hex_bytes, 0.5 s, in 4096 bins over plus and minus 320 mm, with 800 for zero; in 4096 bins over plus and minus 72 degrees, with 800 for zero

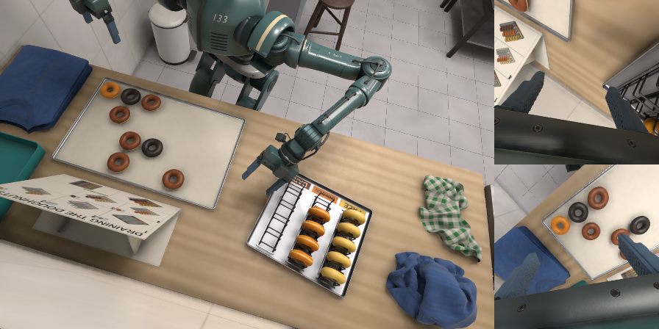R -370 631 708, 0 100 0, 78 0 -62, 110. L 107 807 305, -57 72 -39, 82 48 -32, 86. Base. Camera 1738, 8 91 41, 100 -9 0

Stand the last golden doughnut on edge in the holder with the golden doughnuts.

8008008008008008000009314DC9A78CC93A647370800800800
